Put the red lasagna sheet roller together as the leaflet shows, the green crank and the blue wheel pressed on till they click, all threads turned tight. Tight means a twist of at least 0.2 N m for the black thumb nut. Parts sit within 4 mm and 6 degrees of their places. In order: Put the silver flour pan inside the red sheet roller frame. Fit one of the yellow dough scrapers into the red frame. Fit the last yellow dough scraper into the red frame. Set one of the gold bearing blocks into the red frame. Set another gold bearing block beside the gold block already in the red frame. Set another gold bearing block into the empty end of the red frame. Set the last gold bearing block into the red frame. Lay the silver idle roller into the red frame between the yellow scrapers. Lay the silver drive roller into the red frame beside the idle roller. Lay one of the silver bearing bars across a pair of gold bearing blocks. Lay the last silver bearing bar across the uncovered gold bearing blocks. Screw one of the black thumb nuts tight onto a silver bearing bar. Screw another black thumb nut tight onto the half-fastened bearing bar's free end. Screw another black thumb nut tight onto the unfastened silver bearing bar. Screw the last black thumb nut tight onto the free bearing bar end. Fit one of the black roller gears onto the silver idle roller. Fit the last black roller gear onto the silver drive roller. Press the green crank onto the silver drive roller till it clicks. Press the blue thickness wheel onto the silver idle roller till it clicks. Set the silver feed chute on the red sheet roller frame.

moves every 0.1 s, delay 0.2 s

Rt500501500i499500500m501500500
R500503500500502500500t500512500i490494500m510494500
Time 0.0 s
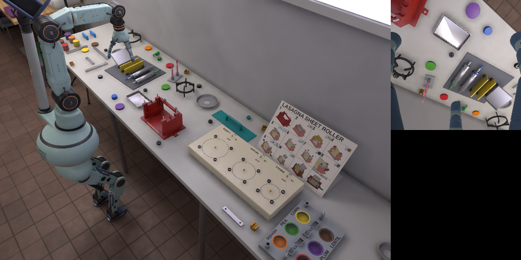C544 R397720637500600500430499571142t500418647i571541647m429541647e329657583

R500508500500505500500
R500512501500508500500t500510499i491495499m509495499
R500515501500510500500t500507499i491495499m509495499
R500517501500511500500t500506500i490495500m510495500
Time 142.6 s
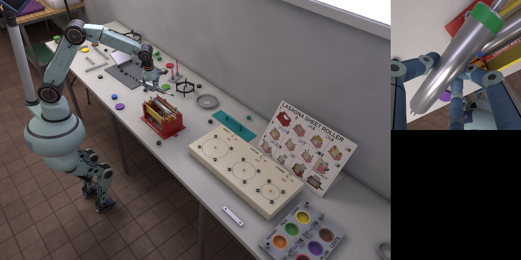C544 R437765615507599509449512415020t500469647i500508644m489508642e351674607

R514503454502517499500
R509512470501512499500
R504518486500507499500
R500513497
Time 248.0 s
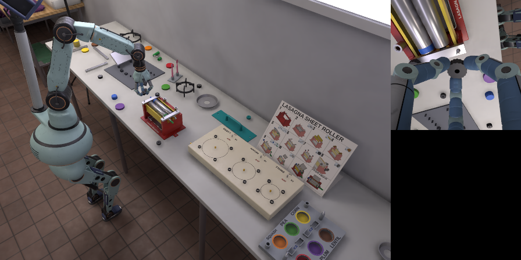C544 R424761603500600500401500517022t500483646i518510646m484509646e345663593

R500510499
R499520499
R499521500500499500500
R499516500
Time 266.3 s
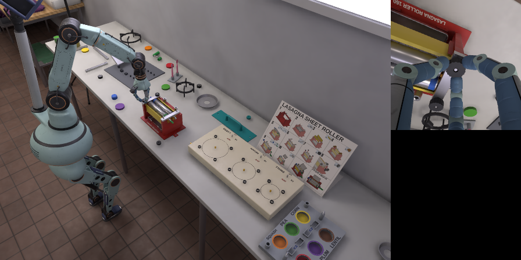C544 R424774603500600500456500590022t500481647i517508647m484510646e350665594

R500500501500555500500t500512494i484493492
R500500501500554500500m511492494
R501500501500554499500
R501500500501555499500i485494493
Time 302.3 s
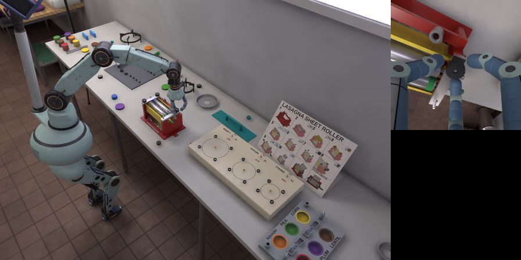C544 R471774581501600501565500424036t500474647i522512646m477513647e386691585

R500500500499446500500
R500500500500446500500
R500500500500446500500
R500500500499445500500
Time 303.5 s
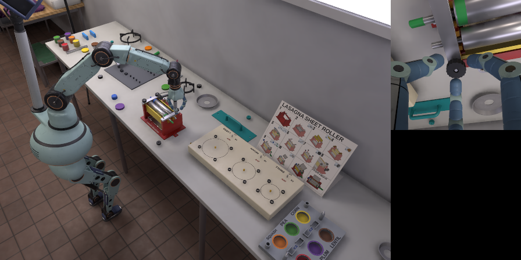C544 R471774581501600500496500600036t500474647i522512646m477513647e386691585

R500500500500449499500
R500500500499469500500
R500500500499489500500
hold
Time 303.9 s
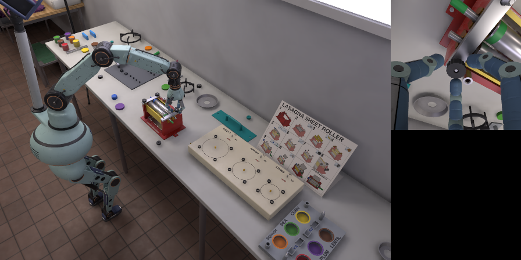C544 R471774581501600501429500570036t500474647i522512646m477513647e387691585

hold
Rt500505500i496498500m505497500
hold
Rt500505500m505497500
Rt500505500i496498500m505497500
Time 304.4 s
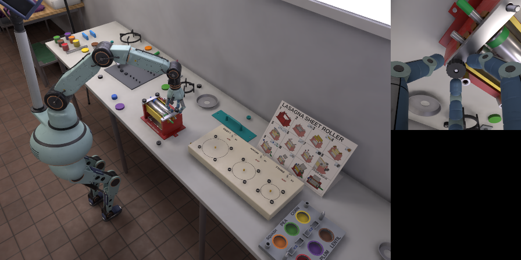C544 R471774581501600500426501567034t500475647i521512646m478512647e387691585

Rt500505500i496498500m505497500
Rt500501500i499500500m502499499
Rt500505497i495497497m507496496
Rt500509495i489494494m512493493
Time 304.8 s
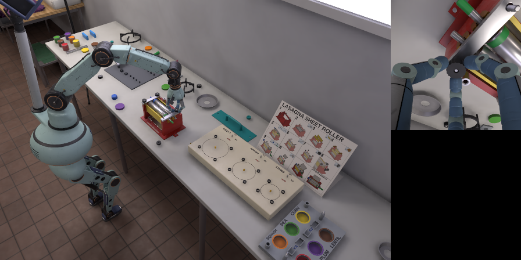C544 R471774581501600500426501567024t500481647i518510647m483510648e387691585

R500500500500504500500t500511495i487492493m515492492
R499499500501523500500
R499499501501543500500m514492493
R499499501500552500500i487494494m513492493
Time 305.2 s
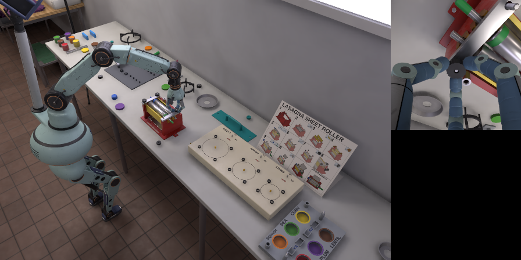C544 R471774581501600500431500573022t500482646i517509646m485509646e387691585

R499499501500554500500i487495494m512492493
R500499501501554500500
R500499500501555500500
R500499500501554500500
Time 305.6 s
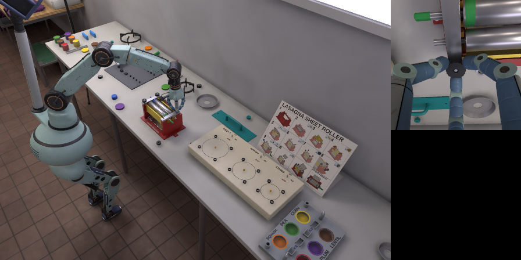C544 R471774581501600500502500600021t500481646i517508646m485509646e386691585

R500499501501554500500
R500499501501555500500
R500499501500554500500
R501499500500554500500
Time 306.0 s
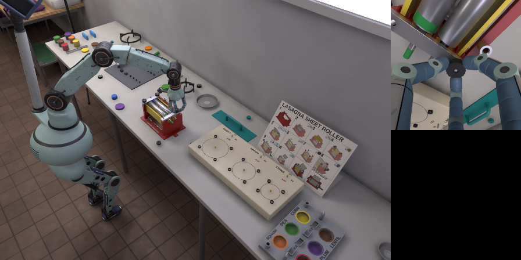C544 R471774581501600501575499567021t500481646i517509646m485509646e387691585

R501499500501554500500i487496494m512491493
R501499500501554499500
R501499500500555499500
R501499500500554500500
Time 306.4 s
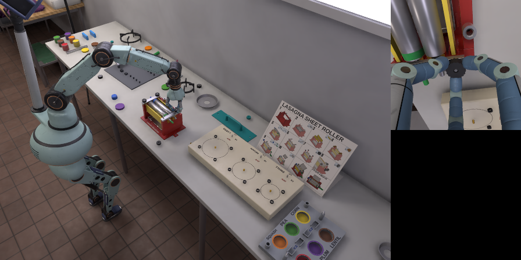C544 R471774581501600501600500491021t500481646i517509646m485509646e387691585

R501499500501553500500
R501499500501554499500
R500499499500555499500
R500499499500554500500
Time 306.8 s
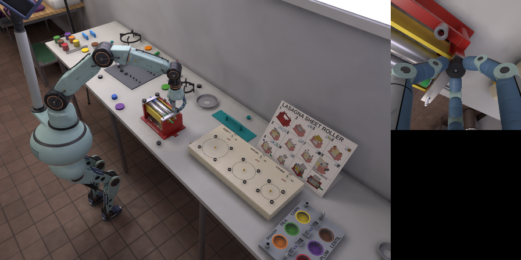C544 R471774581500600501562500421021t500481646i517509646m484508646e387691585

R500499499500554500500
R500499499500554499500
R500499499500554499500
R500499499501554500500
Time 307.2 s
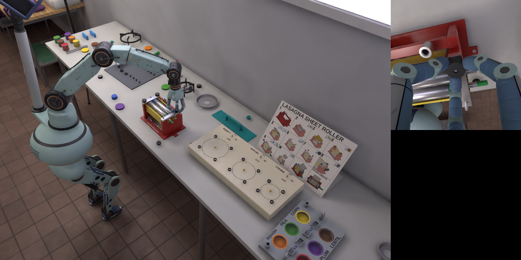C544 R471774581501600500484500401021t500481646i517509646m484508646e387691585

R500499499501554500500
R500499500500555500500
R500499500500551500500
R499499499500532500500
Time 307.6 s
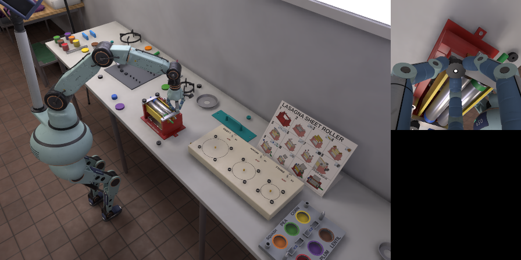C544 R471774581501600501417501444021t500481646i516509646m484508646e386691585

R499499499
hold
R499499499500500500500
hold
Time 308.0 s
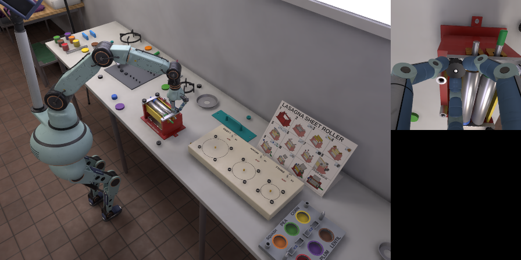C544 R471774581501600501402501480021t500481646i516509646m484508646e386691585

Rt500508496i491496496m509494495
Rt500503499i497499499m503498499
Rt500499500i501501500m499500500
Rt500497500i503502500m498501500
R500500500t500495500i504503500m496502500
Rt500495499i504503500m495504499
Rt500497500m496503500
hold
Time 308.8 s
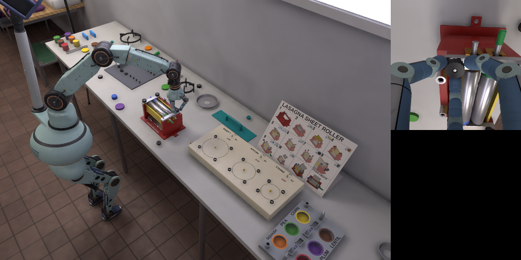C544 R471774581501600501402501480028t500477647i519511646m481510647e386691585

R500500500500496500500
R500500500500477500500i501500501
R501500500499457500500
R501500500499448500500
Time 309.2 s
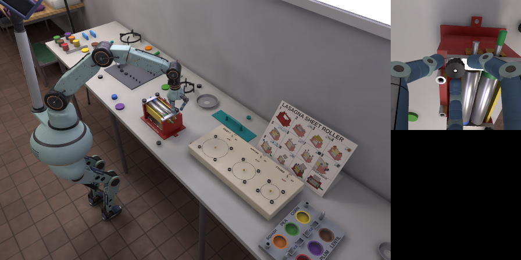C544 R471774581501600501403501478035t500474647i522513646m478512647e386691585

R500500501500446500500
R500500500500446500500
R500500500499446500500
R500500500499445500500
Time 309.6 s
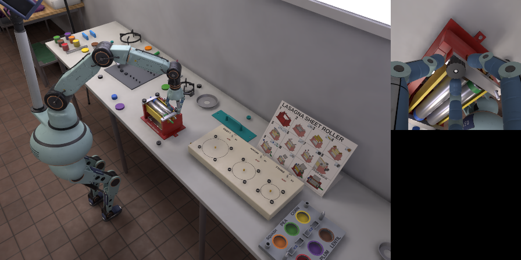C544 R471774581501600500442501419036t500474647i523513647m478512647e386691585

R500500500500446500500
R500500500500446500500
R500500500499447500500
R500500500499446500500
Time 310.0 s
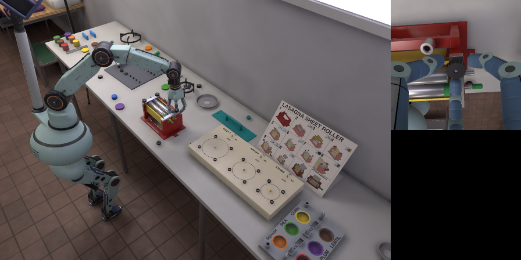C544 R471774581501600500520500402036t500474647i523513647m478512647e386691585

R500500500500445500500
R500500500500446501500
R500500500499446500500
R500500500499446500500
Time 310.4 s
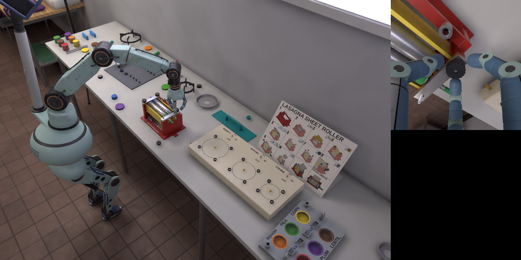C544 R471774581501600501585499447036t500474647i523513647m478512647e386691585

R500500500499446500500
R500500500500447500500
R500500500500446500500
R500500500499445500500
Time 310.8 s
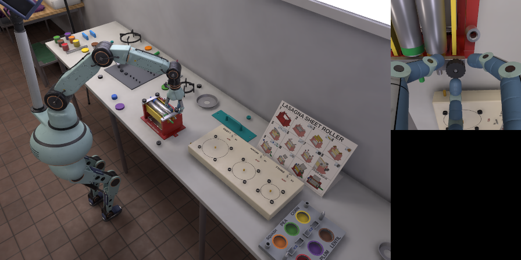C544 R471774581501600500597499525036t500474647i523513647m478512647e386691585

R500500500499445500500
R500500500499446500500
R500500500499447500500
R500500500499446500500
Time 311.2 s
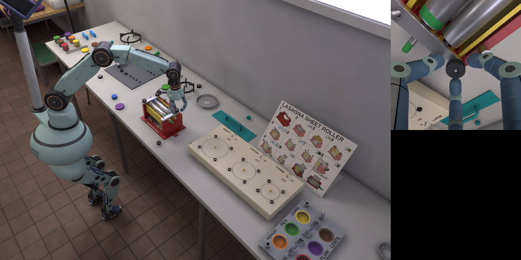C544 R471774581501600501547499588036t500474647i523513647m478512647e386691585

R500500500499446500500
R500500500500446500500
R500500500500450500500
R500500500499469500500
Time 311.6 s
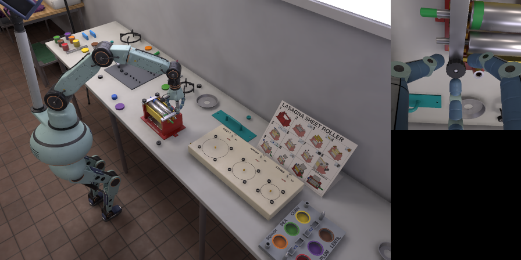C544 R471774581501600500468500595036t500474647i523513647m478512647e386691585

R500500500499489500500
hold
hold
Rt500505500i495497500m505498500
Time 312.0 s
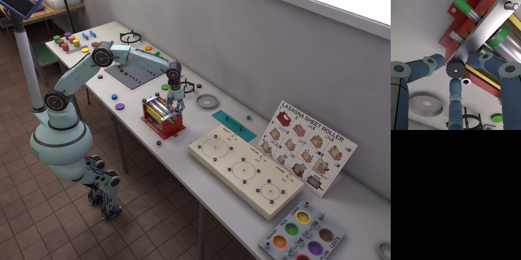C544 R471774581501600500428501569036t500474647i523513647m478512647e386691585

hold
Rt500505500i495497500m505498500
Rt500505500i495497500m505497500
Rt500505500i495497500m504497500
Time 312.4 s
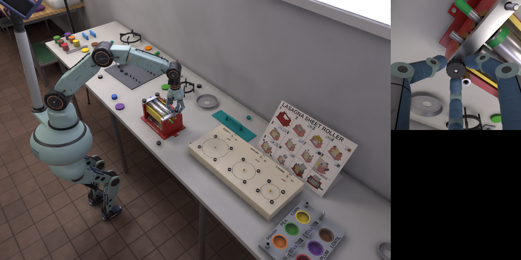C544 R471774581501600500428501569027t500478647i519511647m481511647e386691585

Rt500503499i495497498m504498498
Rt500509495i488493493m512493493
Rt500515492i481489488m519489489
R500500500500504500500t500516492i479488487m520489488
R500499501501522500500
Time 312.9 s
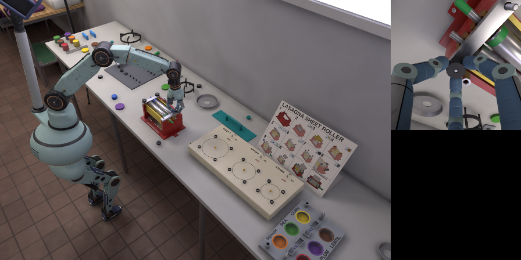C544 R471774581501600500428501569023t500481647i517510647m483509647e386691585

R500499501501542500500
R500499501501552500500i479490488
R500499501500554500500
R500499501500553500500
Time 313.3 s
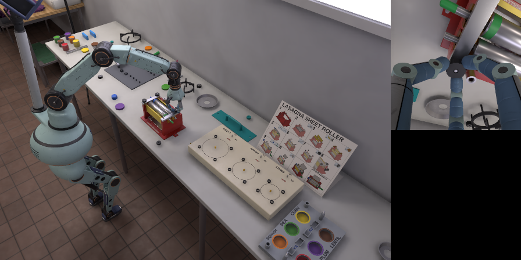C544 R471774581501600501454500589021t500482646i517508647m485510646e386691585

R500499501501552500500
R500499501501554500500i479491488m517488489
R501499501501554500500
R501499500501553500500
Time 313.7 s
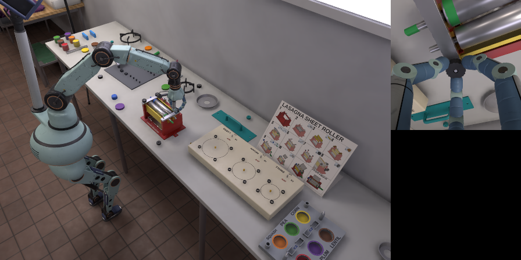C544 R471774581501600500532499595021t500481646i517508647m485510646e387691585

R501499500500553500500
R501499500500553500500
R501499500501554499500
R501499500501554499500
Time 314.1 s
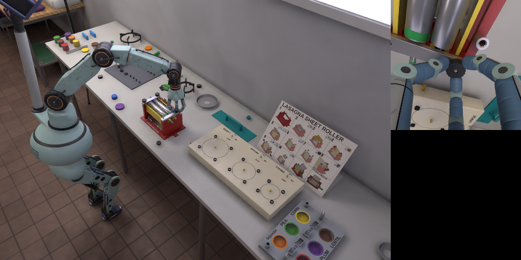C544 R471774581500600500591499542021t500481646i517508646m485509646e387691585

R501499500500553500500
R501499500500554500500
R501499500500553499500i478492488m517487489
R501499499501553499500
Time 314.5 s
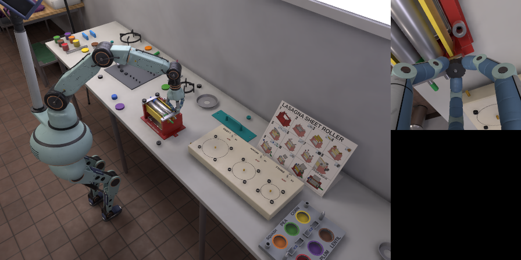C544 R471774581501600500593500463021t500481646i517508646m485509646e387691585

R500499499501553499500
R500499499500554500500
R500499499500552500500
R500499499500545500500
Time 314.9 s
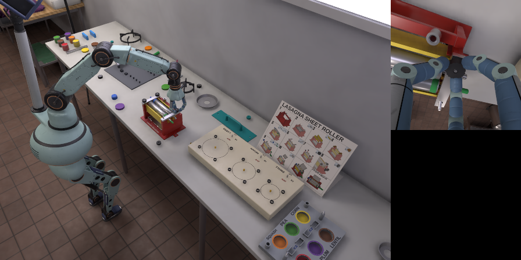C544 R471774581501600501538500407021t500481646i516508646m485509646e386691585

R500499499500537499500i477495488m514484489
R500499499500529499500i476497488m513482489
R500499499500522500500
R500499499500513500500i475500488m511479489
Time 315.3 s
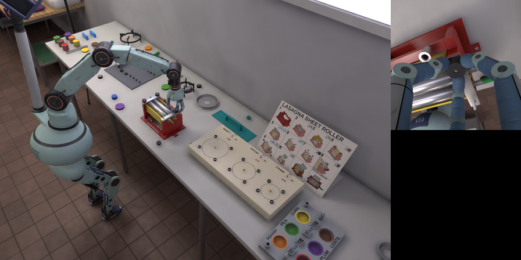C544 R471774581501600500472501404021t500481646i518505646m488513646e386691585

Ri476502489m511478489
R499498500500501500500t501516492i476504490m511476489
hold
R499499500500502500500t501516492i476505489m510475488
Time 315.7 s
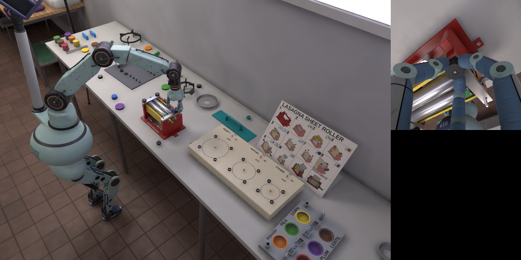C544 R471774581501600500453501412020t500482646i516503645m487514646e386691585

R498499500500509500500
R498499500500515500500t501516492i476506490m510474488
R498499500500511500500
hold
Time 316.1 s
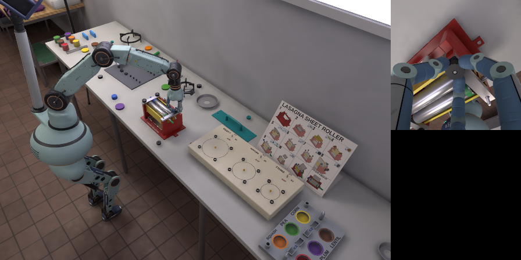C544 R472774581501600500446501416020t500482646i516504645m487513646e387691585

hold
R498499500500509500500
R498499501500516500500
R498499501500512500500
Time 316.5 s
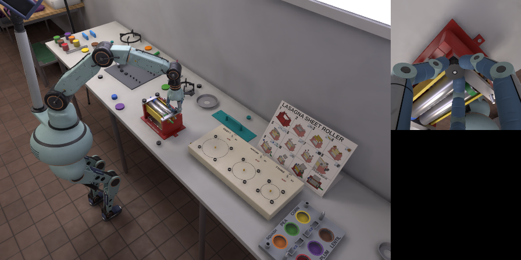C544 R472774581501600500440501420020t500482646i516504646m487513646e386691585

hold
R499499501500502500500
hold
R498499501500503500500
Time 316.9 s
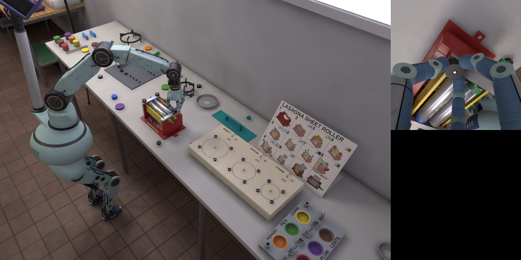C544 R471774581501600500430501429020t500481646i516504646m487514646e386691585

R498499501501509500500
R499499501501515500500
R499499501500512501500t501517491i481498490
Rt501518491i487492492
